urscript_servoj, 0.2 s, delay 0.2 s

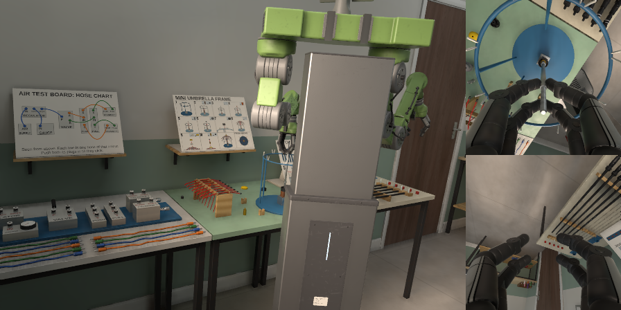R joints 43 -6 63 86 116 154 13, 429 -519 438, 35 -31 -88, 53 84 -9, 39, tips 18 -28 147, 18 27 146, -18 27 146, -18 -27 146. L joints -19 -12 87 28 132 131 -153, 501 52 286, 0 0 -100, -57 -82 0, 4, tips 19 9 146, 18 -10 145, -18 -6 146, -18 4 146. Torso joints 803. Base. Camera -1236 337 639, 98 -1 -22, 0 -100 7
servoj([0.7525, -0.1127, 1.1056, 1.5010, 2.0200, 2.6831, 0.2324]) # right
rq_move(175) # right
set_thumb([0.018, -0.028, 0.147]) # right
set_index([0.018, 0.027, 0.146]) # right
set_middle([-0.018, 0.027, 0.146]) # right
set_ring([-0.018, -0.027, 0.146]) # right
servoj([-0.3301, -0.2013, 1.5247, 0.4956, 2.3120, 2.2903, -2.6766]) # left
rq_move(247) # left
set_thumb([0.019, 0.009, 0.146]) # left
set_index([0.018, -0.010, 0.145]) # left
set_middle([-0.018, -0.006, 0.146]) # left
set_ring([-0.018, 0.004, 0.146]) # left
set_torso([0.803])
set_base([0.000, 0.000, 0.0000])

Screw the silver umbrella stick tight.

set_index([0.018, 0.028, 0.147]) # right
set_middle([-0.018, 0.028, 0.147]) # right
set_ring([-0.018, -0.028, 0.147]) # right
servoj([-0.3311, -0.1967, 1.5232, 0.4921, 2.3105, 2.2921, -2.6772]) # left
rq_move(239) # left
set_thumb([0.019, 0.012, 0.146]) # left
set_index([0.018, -0.013, 0.146]) # left
set_middle([-0.018, -0.008, 0.147]) # left
set_ring([-0.018, 0.007, 0.147]) # left
set_base([0.000, 0.000, -0.0002])
